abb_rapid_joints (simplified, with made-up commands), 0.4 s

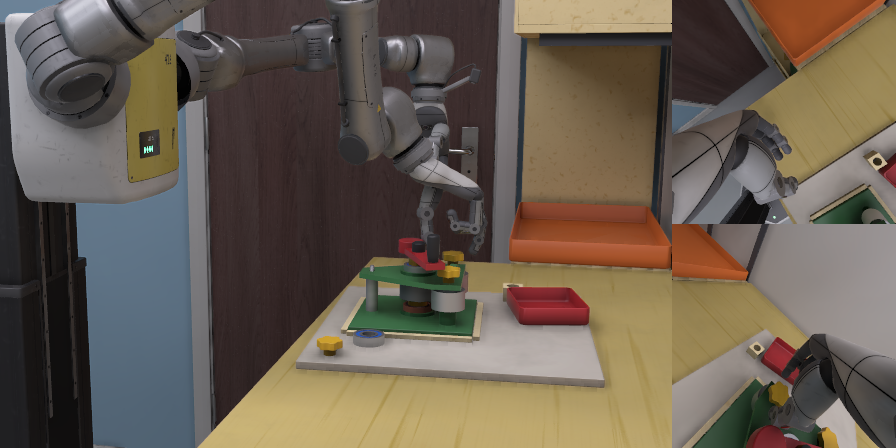R joints 121 24 -136 116 35 -38 141, 596 44 117, 1 2 -100, 98 20 2, 29, tips 13 19 134, 17 82 135, 6 47 80, -11 44 71. L joints 64 83 -59 125 99 -80 146, 544 291 189, 0 -71 -70, 0 -70 71, 34, tips 15 -26 134, 26 -76 136, 7 -75 135, -11 -43 72. Torso joints 744. Base. Camera 676 -1395 411, -18 97 -18, 98 18 0
T_ROB_R: MoveAbsJ [121.0,24.2,-136.5,116.4,35.4,-38.3,140.9], v10, fine, tool0;
T_ROB_R: g_MoveTo 29.2;
T_ROB_R: Set_thumb [13.4,19.0,133.7];
T_ROB_R: Set_index [16.7,82.0,135.0];
T_ROB_R: Set_middle [6.3,46.7,79.7];
T_ROB_R: Set_ring [-10.6,43.8,71.5];
T_ROB_L: MoveAbsJ [64.1,83.0,-59.4,124.7,99.2,-80.2,145.7], v10, fine, tool0;
T_ROB_L: g_MoveTo 33.7;
T_ROB_L: Set_thumb [14.5,-25.9,133.8];
T_ROB_L: Set_index [25.6,-76.0,135.5];
T_ROB_L: Set_middle [6.8,-75.5,135.1];
T_ROB_L: Set_ring [-10.9,-43.5,71.7];
Set_torso [743.9];
Set_base [0.0,0.0,0.0];

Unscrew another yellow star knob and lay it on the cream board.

T_ROB_R: MoveAbsJ [120.9,23.1,-134.7,117.3,41.1,-43.3,141.6], v20, fine, tool0;
T_ROB_R: Set_thumb [13.6,19.0,133.7];
T_ROB_R: Set_index [16.2,82.4,134.7];
T_ROB_R: Set_middle [6.2,47.6,79.0];
T_ROB_R: Set_ring [-10.6,43.8,70.7];
T_ROB_L: MoveAbsJ [64.0,83.0,-59.4,124.8,99.1,-80.1,145.8], v10, fine, tool0;
T_ROB_L: g_MoveTo 34.0;
T_ROB_L: Set_thumb [14.9,-26.0,133.6];
T_ROB_L: Set_index [25.6,-75.5,136.2];
T_ROB_L: Set_middle [6.6,-75.8,134.9];
T_ROB_L: Set_ring [-11.6,-43.5,71.3];
Set_base [0.2,0.0,0.0];
